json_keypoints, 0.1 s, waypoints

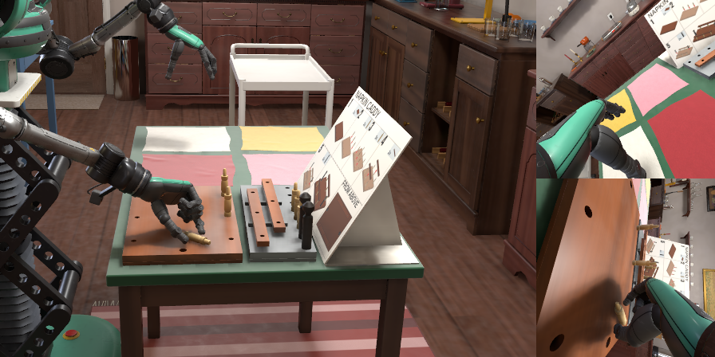R 409 -348 798, 53 -48 -70, 67 75 0, 22, tips 15 21 124, 15 72 125, 7 44 74, -10 41 66, -21 39 59. L 418 263 990, 1 0 -100, -100 0 -1, 96, tips 15 12 123, 21 -106 124, 4 -106 125, -13 -107 122, -28 -104 102. Base. Camera 385 -1682 1406, 12 93 -34, 99 -12 3
{"right": {"points": [345.0, -290.6, 882.5, 394.6, -363.4, 798.3, 422.6, -332.0, 798.1], "thumb": [14.6, 20.8, 124.4], "index": [15.3, 72.2, 125.0], "middle": [6.6, 43.5, 74.3], "ring": [-9.9, 40.6, 65.6], "little": [-21.2, 39.4, 59.4]}, "left": {"points": [417.1, 263.9, 1110.0, 359.8, 263.4, 989.7, 475.8, 263.3, 990.4], "thumb": [15.0, 12.0, 123.1], "index": [21.1, -105.7, 124.2], "middle": [4.0, -106.2, 125.3], "ring": [-12.5, -106.9, 121.5], "little": [-28.1, -104.4, 102.2]}, "base": [0.0, 0.0, 0.000]}

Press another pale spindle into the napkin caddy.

{"right": {"points": [346.2, -291.2, 877.9, 394.6, -363.9, 793.0, 422.8, -332.7, 792.8], "thumb": [14.7, 20.9, 124.4], "index": [15.3, 72.0, 125.0], "middle": [6.6, 43.6, 74.4], "ring": [-9.9, 40.7, 64.8], "little": [-21.8, 39.1, 59.3]}, "left": {"points": [418.1, 263.7, 1109.5, 360.5, 263.7, 989.2, 476.5, 263.9, 989.7]}, "base": [0.1, -0.1, 0.001]}
